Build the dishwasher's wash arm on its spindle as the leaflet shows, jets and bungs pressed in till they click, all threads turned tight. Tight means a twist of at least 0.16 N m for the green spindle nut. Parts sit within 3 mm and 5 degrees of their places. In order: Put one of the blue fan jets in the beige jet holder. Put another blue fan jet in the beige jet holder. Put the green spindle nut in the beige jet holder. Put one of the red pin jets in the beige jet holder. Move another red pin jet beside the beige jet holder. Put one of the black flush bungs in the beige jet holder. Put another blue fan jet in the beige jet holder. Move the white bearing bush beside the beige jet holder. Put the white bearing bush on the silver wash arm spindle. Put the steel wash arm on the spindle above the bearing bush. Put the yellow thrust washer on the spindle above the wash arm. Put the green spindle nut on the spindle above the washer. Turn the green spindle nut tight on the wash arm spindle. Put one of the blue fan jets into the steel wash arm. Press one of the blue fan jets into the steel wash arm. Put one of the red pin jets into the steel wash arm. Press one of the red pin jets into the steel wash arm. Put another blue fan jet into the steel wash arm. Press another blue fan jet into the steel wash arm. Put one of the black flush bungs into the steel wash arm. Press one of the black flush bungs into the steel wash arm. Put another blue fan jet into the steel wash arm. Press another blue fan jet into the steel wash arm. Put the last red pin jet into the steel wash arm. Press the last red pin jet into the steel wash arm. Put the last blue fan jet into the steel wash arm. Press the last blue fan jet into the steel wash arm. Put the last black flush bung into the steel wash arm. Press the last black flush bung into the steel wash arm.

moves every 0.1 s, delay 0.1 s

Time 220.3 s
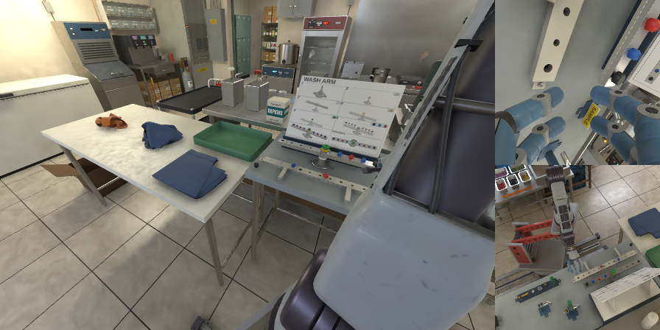C536 R626598367542576549491450586027t518478647i518521646m482522647r482478647e561473297 E469537

R491506469472491510500
R491511470473499520500
R491517476475502524500
R494521481476503523500
R497523486481503517500
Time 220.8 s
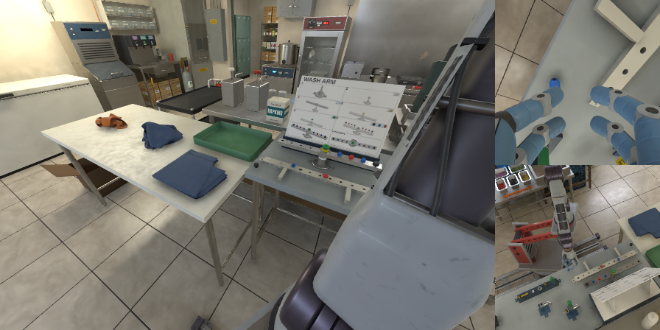C536 R620605352513599511493489599027t518478647i518521646m482522647r482478647e565475299 E469537

R498521490488502512500
R499513494494501506500
hold
hold
hold
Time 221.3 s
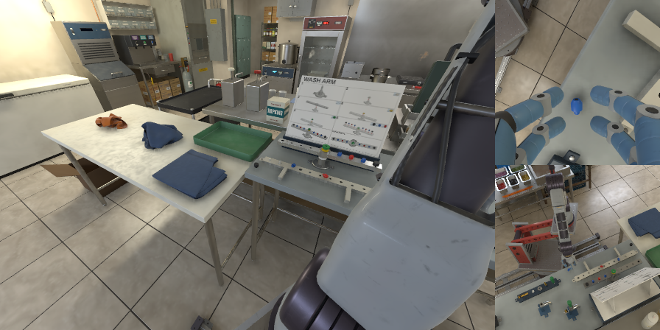C536 R619611349502600500495500600027t518478647i518521646m482522647r482478647e572478304 E469537

R499510499500500501500
R498520499500500503500
R498524499
R500519500
R500513500
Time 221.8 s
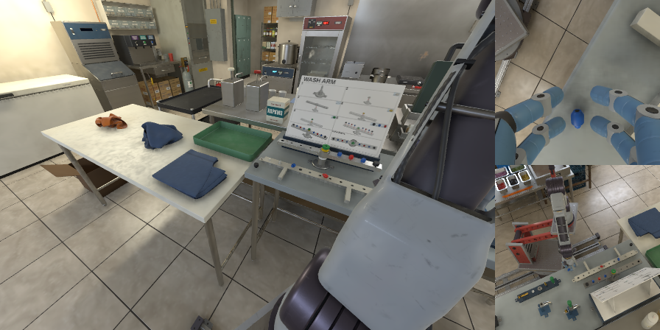C536 R619619349500600500495500600027t518478647i518521646m482522647r482478647e576482308 E469537

R500508500t500502500i500499500m500498500r500502500
Rt500505500i500496500m500495500r500505500
R500502500m500495500r500505500
Rt500505500i500496500m500495500r500505500
Rt500504500i500496500m500496500r500504500
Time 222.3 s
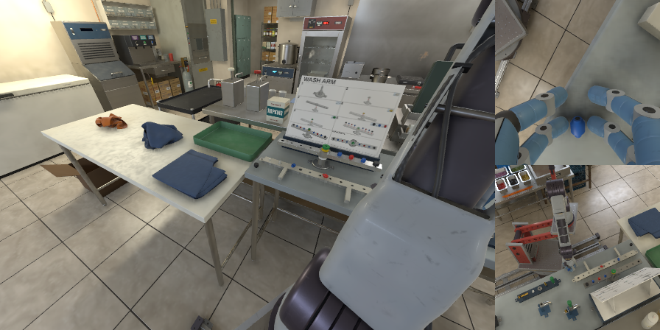C536 R619621349500600500496500600019t518483647i518518646m482517647r482483647e577483309 E469537

Rt500502499i500497499m500496499r500504499
Rt500506498i500492497m500491497r500509497
Ri500492497
R500499501m500492497r500508497
R498491503501500500500m500492497
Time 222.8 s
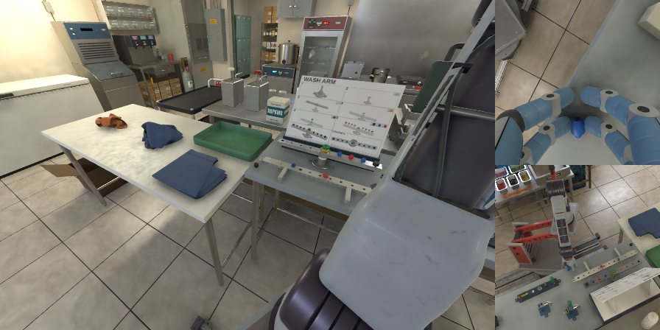C536 R619621349500600500496500600003t518490645i518509644m482514646r482486646e577483309 E469537

R495483508502501499500t500496502i500505503m500500501r500500501
R487480520507507495500
R480483533513513492500r500501501
R475485541519520492500m500498500r500502500
R475487544523525493500m500498499
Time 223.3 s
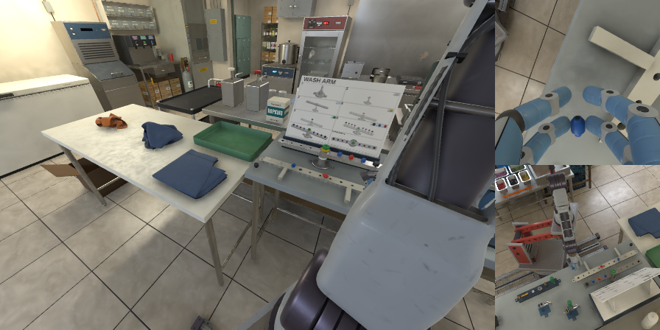C536 R612612361510598515512484598012t518486647i518514647m482516648r482485648e567477306 E469537

R476488543526527495500r500502499
R479489539525526498500
R485492528520520500500m500498499r500503499
R489494519514513501500m500497499r500503499
R492495514510509501500
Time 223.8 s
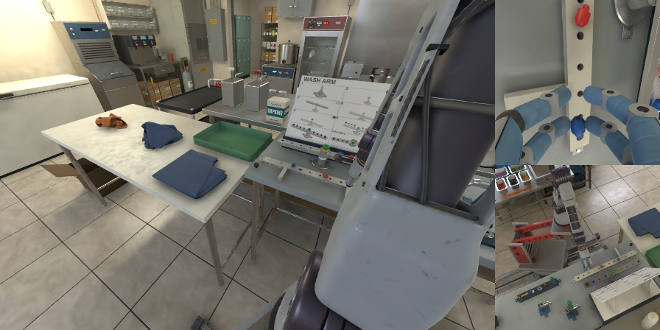C536 R604608378526587542545451575012t518486647i518514647m482515647r482485647e559475306 E469537

R493495513510508502500
R493496512510507502500r500503498
R493496512509508502500m500496499
R491494517514512503500r500503498
R487491525522518505500
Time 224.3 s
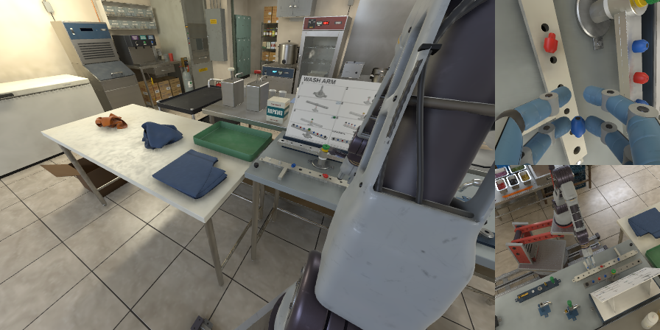C536 R600605386531579552558441556012t518486647i518514647m482515647r482485646e556475308 E469537

R483489530528521508500m500496498r500504499
R483488531530522510500
R483488530530520512500
R483488530531518512500
R483489530532516513500r500505499
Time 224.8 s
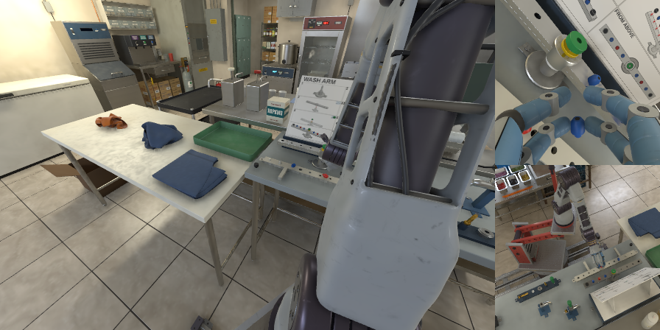C536 R592598402543553573579439498012t518486647i518514647m482515646r482485646e552479318 E469537

R483489530532514514500m500496499
R482489531533511515500
R481489533534509515500
R480490533533507514500
R480490533531504513500m500495499
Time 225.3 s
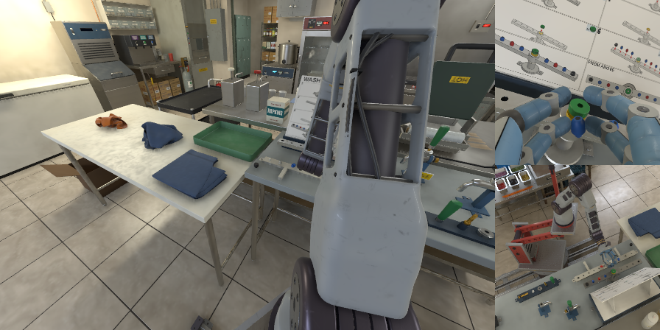C536 R583591418550519585586476455012t518486647i518514647m482515647r482485647e547489336 E469537

R482492529525501510500r500505499
R485494524519500507500
R491496515512500504500
R496499507r500505498
hold
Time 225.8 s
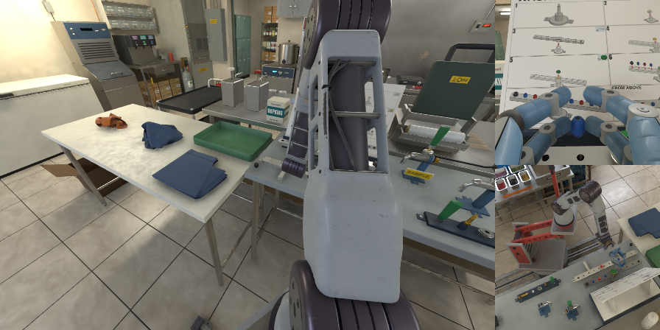C536 R577588429550500587587501450012t518486647i518514647m482515647r482485647e543498346 E469537

Rm500494498
Rr500505498
R501501500
R502507500
R503515500
R503520500
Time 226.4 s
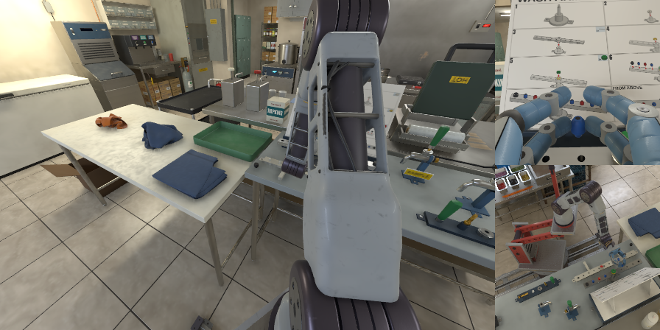C536 R577590429550500587587500450012t518486647i518514647m482515647r482486647e544500348 E469537

R501519499
R500514499
R500509500m500493497r500506498
R500506501
R500503501
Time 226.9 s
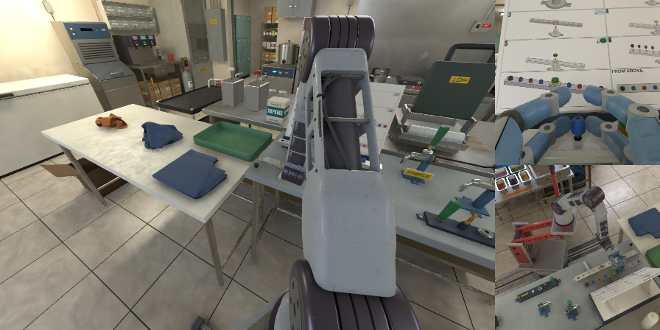C536 R578597429550500587587500450012t518486647i518514647m482514647r482486647e544505353 E469537

R500502500
R500502500
R500503500r500506497
R500504500
hold
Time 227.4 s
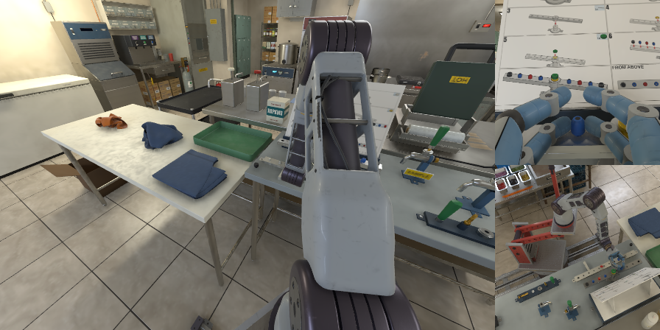C536 R578599429550500587587500450012t518486647i518514647m482514646r482485647e544507354 E469537

hold
hold
hold
Rt500497500i500503500m500497498r500504498
Rt500493500i500506500m500501498r500499498
Rt500490500i500509500m500506499r500495499
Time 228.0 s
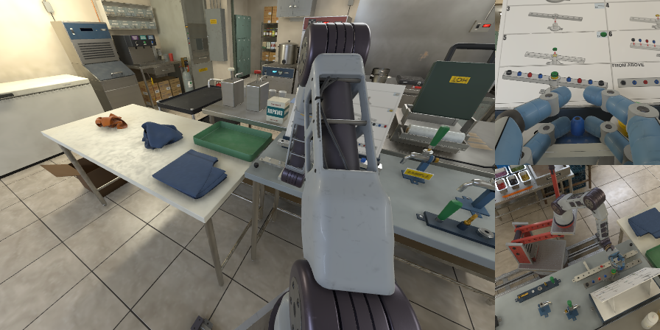C536 R578599429550500587587500450014t518485647i518515647m482514646r482485646e544507354 E469537

Ri500508500m500508499r500493499
Rm500508500r500493500
Rm500506501r500495501
R500497500m500505502
R501490500m500505502
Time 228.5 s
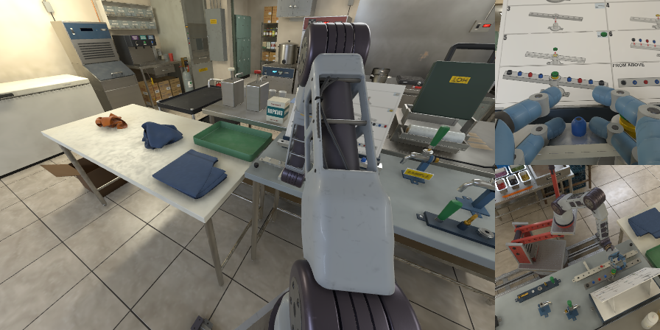C536 R578599429550500587587500450032t518476647i518524647m482521645r482477645e544507353 E469537

R497486503m500505502r500499501
R487489509m500502501
R481497512m500499500
R487505507
R496511502
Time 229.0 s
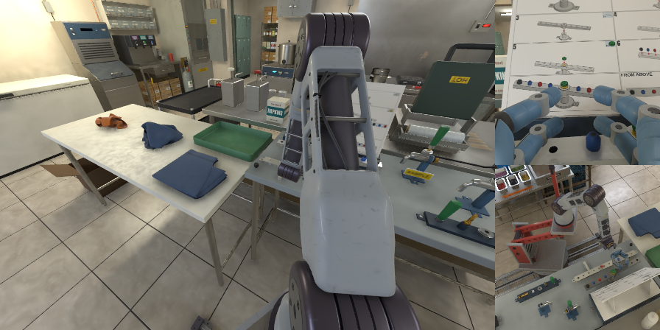C536 R573595432550500587587500450032t518476647i518524647m482525647r482476647e540505352 E469537

R500511500
R500510500
hold
hold
R501496498499500501500t500501500i500499500m500498500r500501500
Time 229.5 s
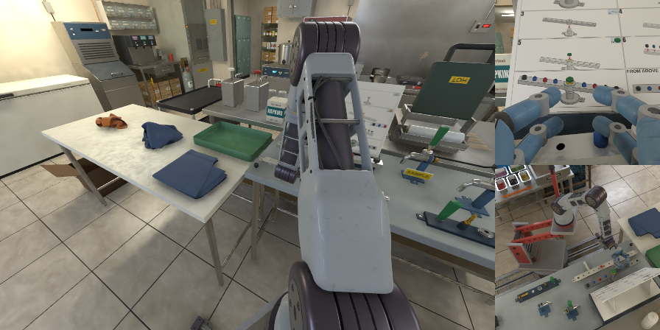C536 R572597433550499587587499450032t518476647i518524647m482524647r482476647e540507354 E469537

R501486497498499498500t500502499i500497499m500497499r500503499
R502483494491498492500t500506498i500492498m500492498r500508498
R503489491483498487500t500509497i500487496m500487496r500513496
R503494489478497482500t500510497i500486495m500486495r500514495
R502498489475495480500t500498501i500502501m500502501r500498501
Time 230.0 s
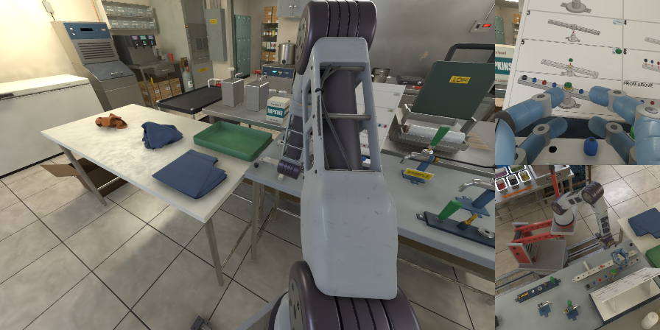C536 R573592429548507587586479454016t518483644i518515644m482515644r482485644e541497345 E469537

R502499489474493479500t500494502i500509503m500509503r500491503
R502500490474491478500t500493503
R502501491475489478500
R502502491476489478500r500498501
R502502490476488478500
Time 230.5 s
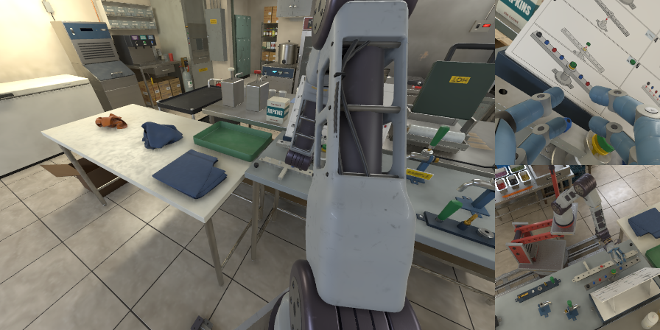C536 R574593424541528587573433487027t518479647i518521646m482521646r482479646e544487333 E469537

R502502490476486478500
R502502490477485479500
R502503490478484479500
R502502490479483479500
R502502489479482479500
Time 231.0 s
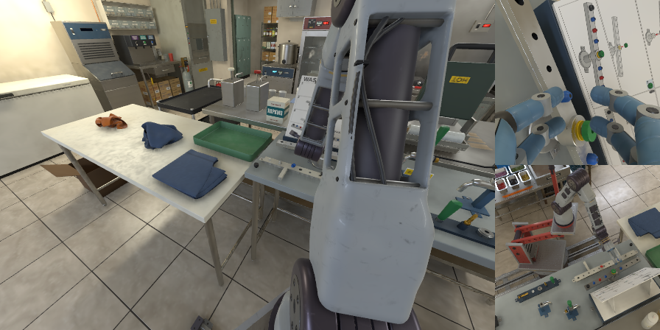C536 R574595419534548581540415534027t518479647i518522646m482521646r482478647e546481323 E469537

R503502489479481480500
R503503488480480481500
R504502488480479481500
R505502488481478481500
R505502488481477482500
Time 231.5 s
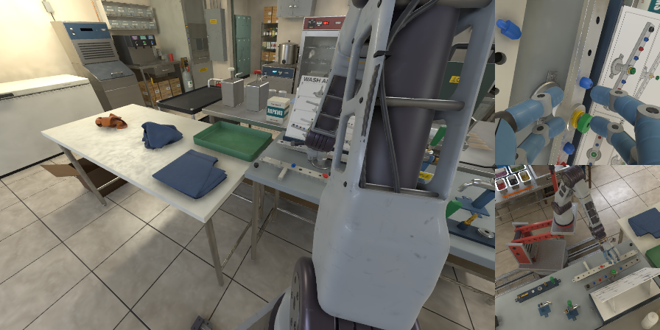C536 R576597412526565571492428569027t518479647i518522646m482521646r482478647e547477315 E469537

R505503487481476483500
R505501487482475483500
R506501488483475484500
R507502489484476486500
R507502489484476487500
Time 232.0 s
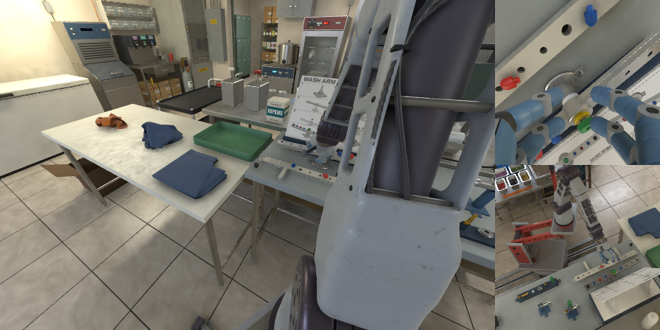C536 R578598406519579559443460572027t518479647i518522646m482521646r482478647e549475311 E469537

R507502488485475488500
R508502489485474488500
R508503489484472489500
R509504490484471489500
R508504491484470491500
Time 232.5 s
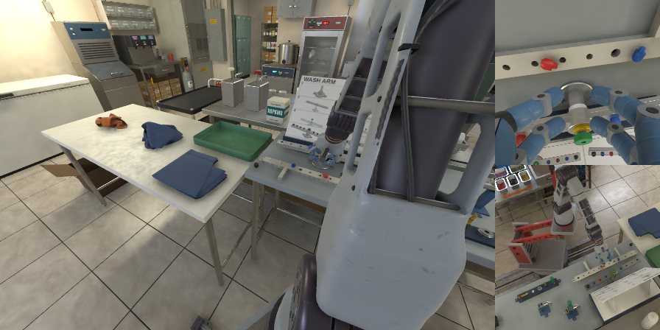C536 R582599399513589543410492542027t518479647i518522646m482521646r482478647e551476311 E469537

R509504491485470492500
R509505492485470493500
R508507493485469494500
R508508495485469496500
R508509496485469497500
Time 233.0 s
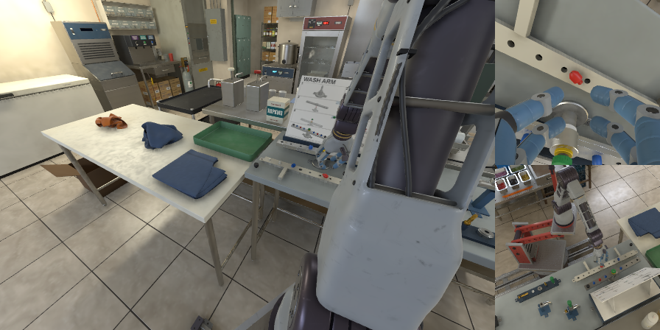C536 R586602395506597523401509488027t518479647i518522646m482521646r482478647e555479316 E469537

R507510497486471498500
R506510497488473500500
R505509498490478501500
R504508499493484501500
R502505499496491500500
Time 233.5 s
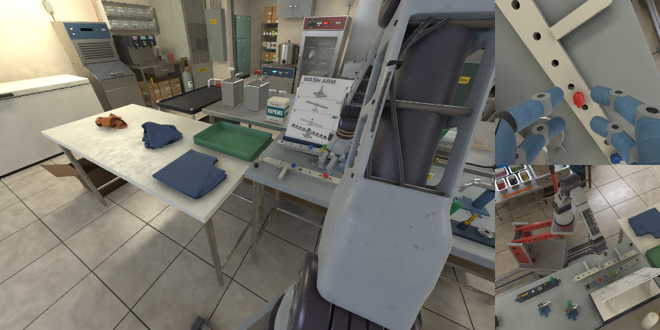C536 R589607393500600503417502444027t518479647i518522646m482521646r482478647e560484324 E469537

R501502499498496500500
hold
hold
R500510499500501500500
R501519498499502500500
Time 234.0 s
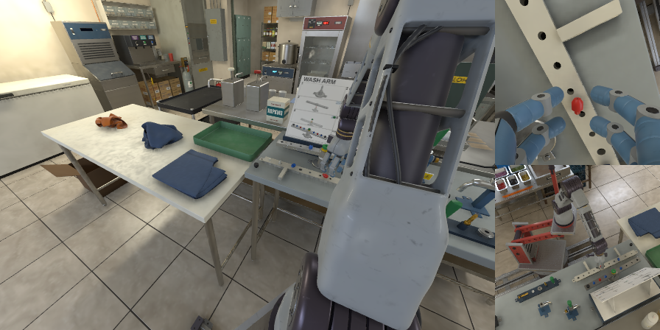C536 R589608392500600501421500439027t518479647i518522646m482521646r482478647e560485326 E469537

R501523499
R501519500
R500514500
R500508500t500502500i500499500m500499500r500502500
R500504500t500505500i500496500m500496500r500505500
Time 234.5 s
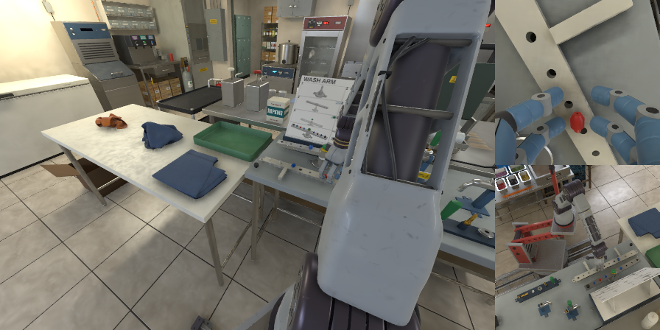C536 R589617392500600500420500440027t518479647i518522646m482521646r482478647e562489330 E469537

Rt500505500r500505500
Rt500505500i500496500m500496500r500505500
Ri500496500m500496500r500504500
Rt500501500i500499500m500499500r500501500
Rt500504499i500495499m500495499r500506498
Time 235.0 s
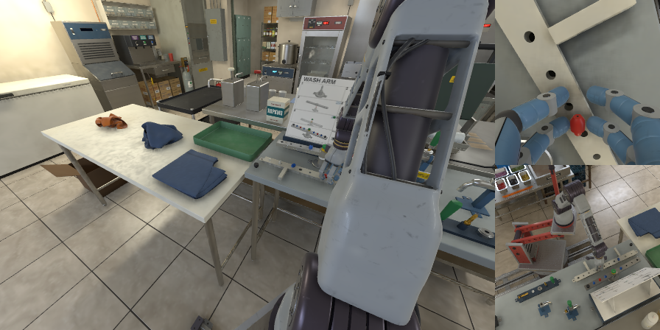C536 R589618392500600500420500440016t518485647i518517646m482516646r482484647e562489330 E469537

Rt500506498i500493498m500492498r500509497
R499499500
R499492502t500504498i500495498m500492497r500508497
R498484505500498498500t500496502i500503502m500499501r500500501
R495480511498492493500m500499500
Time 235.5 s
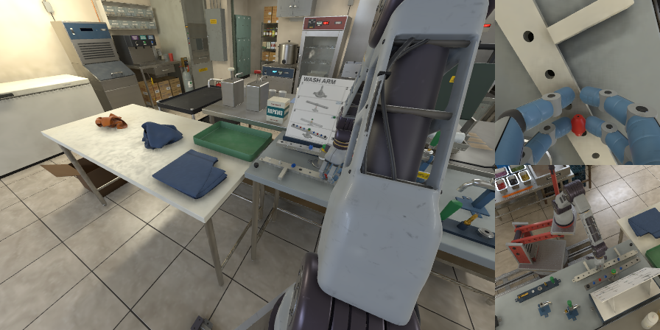C536 R589616392500600500420500440003t518491645i518510644m482515646r482486646e561488329 E469537

R492481516495484486500t500496502
R490483520493479481500m500498500
R489485522491476477500
R491490517493481481500m500497500r500502499
R495495509497490490500m500497499
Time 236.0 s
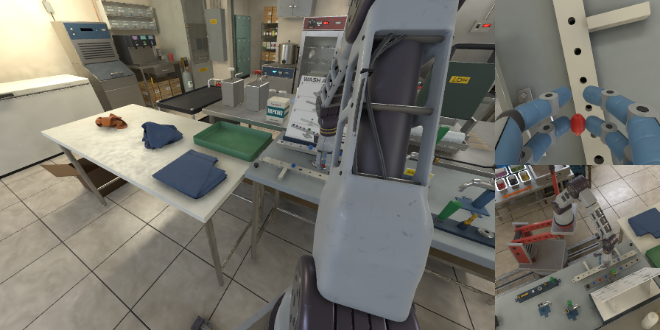C536 R586607401529595494445512417012t518486647i518514647m482515647r482485647e550488333 E469537

R499499501499498497500
R500500500r500503499
hold
R500500500m500497499
hold
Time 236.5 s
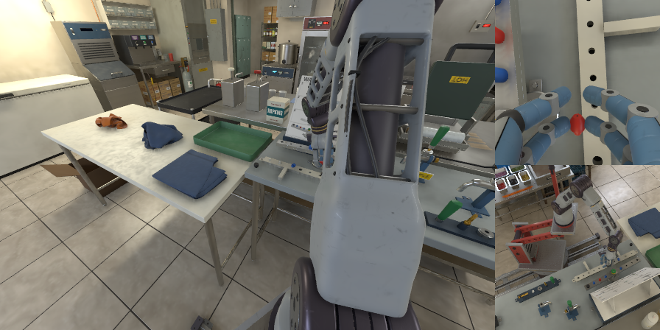C536 R585606402535594494449513415012t518486647i518514647m482515647r482485647e549488334 E469537

R497498503499497497500m500497498r500504498
R495495507498493493500
R492493512497489488500
R491492515496486484500r500504499
R488492516495482479500m500496499
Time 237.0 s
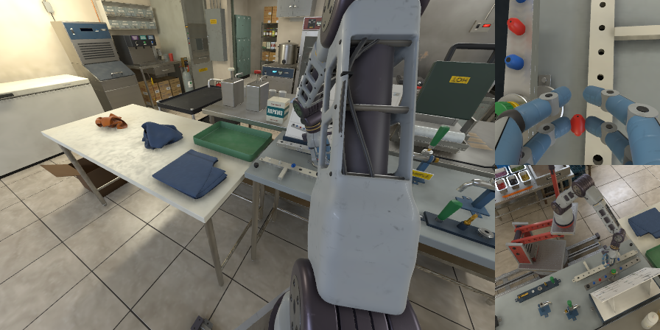C536 R583603406549587496464516408012t518486647i518514647m482515646r482485646e544489336 E469537

R487491516495479476500r500504499
R487492516495478474500
R487492515496478473500
R487493514497477473500
R487493513497476473500r500505499
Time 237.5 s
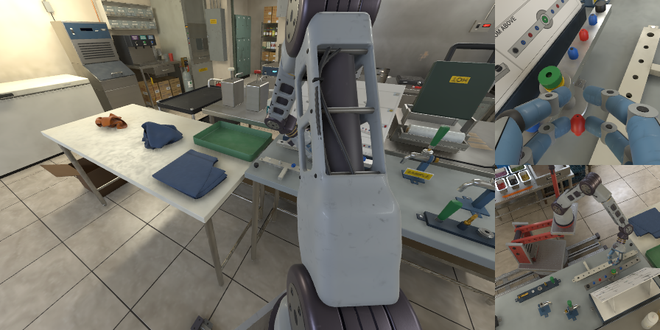C536 R578598415580558516509514401012t518486647i518514647m482515647r482485647e532493340 E469537

R488494513498475474500
R488494512500473475500m500495499
R489494512501472477500
R490494513503471480500r500505498
R491493513505470483500
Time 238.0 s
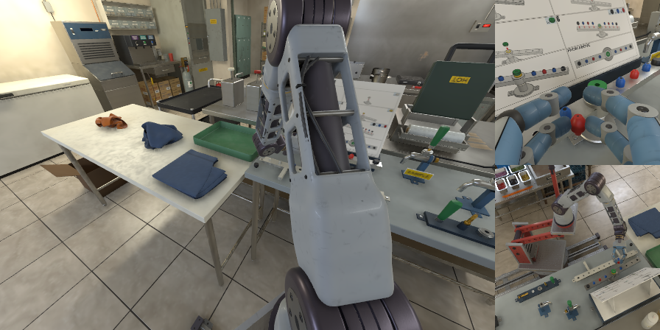C536 R572594423580522555557500418012t518486647i518514647m482515647r482485647e527496344 E469537

R491492513507469486500
R492492513508472491500
R493492513508475495500m500494498
R495493512507480497500
R496493511506485499500
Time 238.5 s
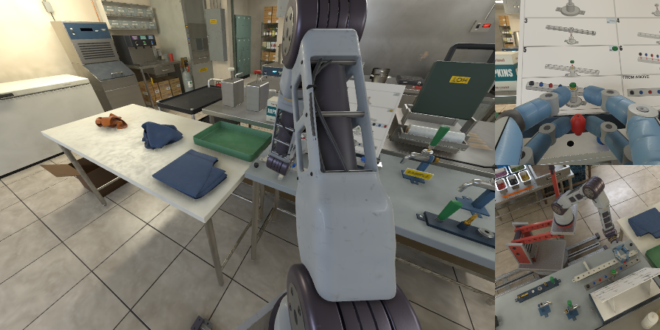C536 R567589430549503587587498451012t518486647i518514647m482515647r482486647e536497346 E469537

R498495508504491500500r500505498
hold
hold
hold
hold
R503509501
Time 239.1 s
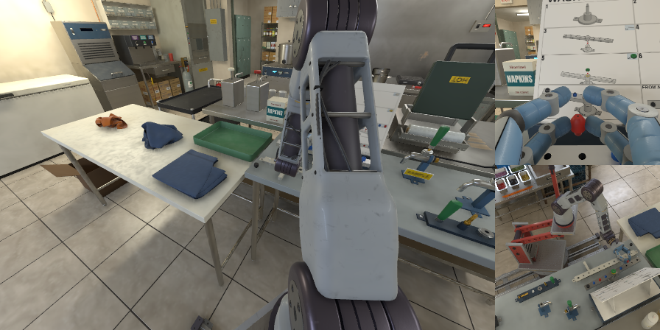C536 R566588432542500591591500458012t518486647i518514647m482515647r482486647e539498346 E469537

R505517501m500493497
R504521501
R502518500r500506498
R501514500
R500508500
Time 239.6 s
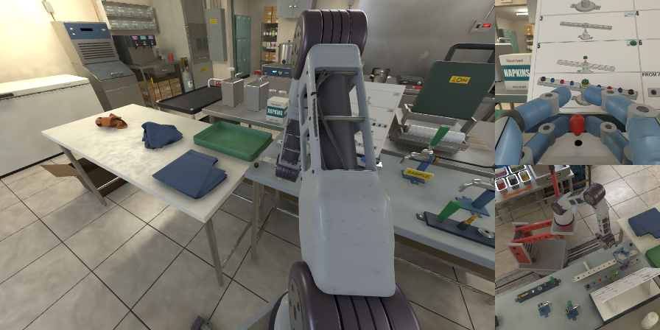C536 R567596432542500591591500458012t518486647i518514647m482514646r482485647e540505352 E469537

R500504500
R500503501m500494498
R500503500
R500503500
R500504500r500507497
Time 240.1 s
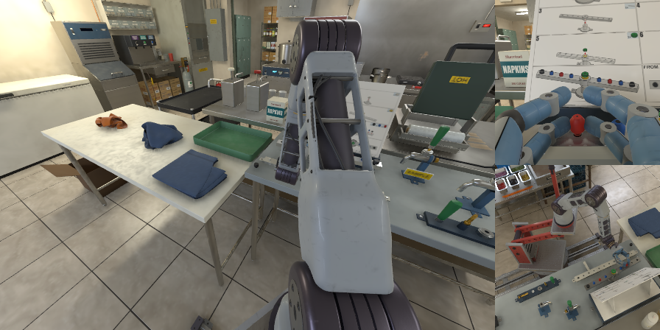C536 R567598433542500591591500458012t518486647i518514647m482514646r482485647e540506353 E469537

R500504500
R500503500
Rr500507498
hold
Rr500508498
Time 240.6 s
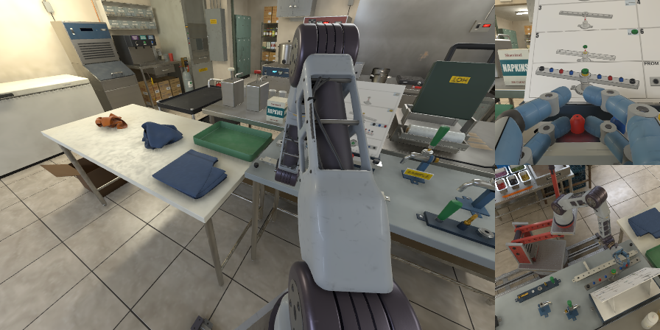C536 R567599433542500591591500458012t518486647i518514647m482514646r482485646e540507354 E469537

R500500500
hold
R501500503
R503500505r500508497
hold
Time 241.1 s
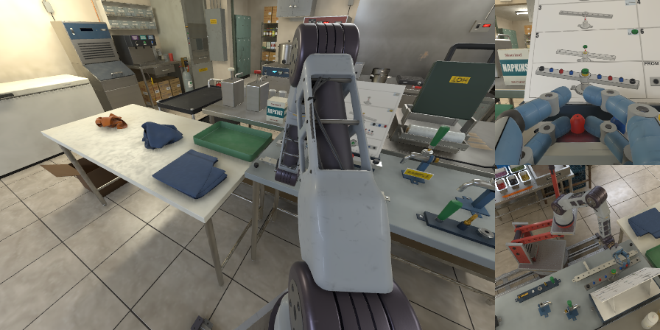C536 R567599433542500591591500458012t518486647i518514647m482514646r482485647e540507354 E469537

R501500502t500498500i500501500m500496499r500507497
Rt500495500i500505500m500500499r500503498
Rt500492500i500508500m500504499r500498498
Rt500492500i500509500m500507499r500494498
Rt500494500m500508499r500493499
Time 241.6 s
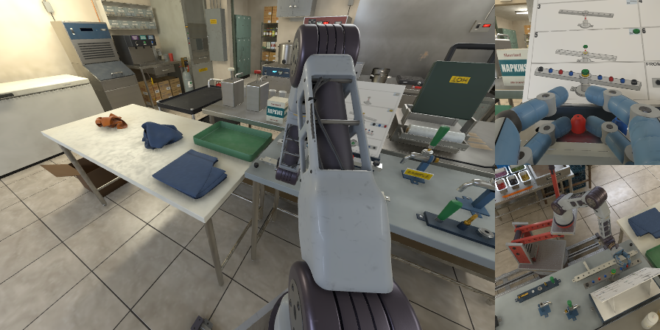C536 R568599434542500591591500458023t518480647i518519647m482516646r482485645e540507354 E469537

Rm500508500r500492500
Rm500508500r500494501
Rm500508501r500496502
R501499500m500507501
R500492500
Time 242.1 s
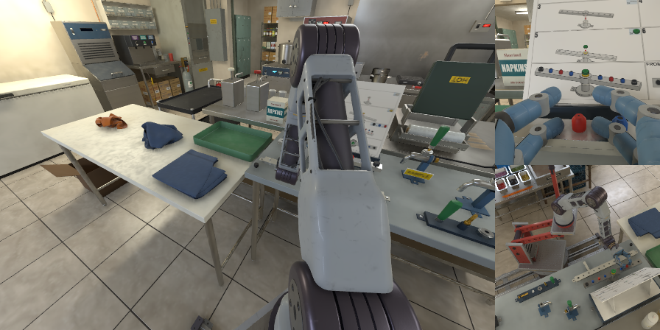C536 R568599434542500591591500458032t518476647i518524647m482524645r482476646e540507354 E469537

R499485501m500505501
R489485506
R481493510m500498501
R484504508m500496501
R494511503m500496500
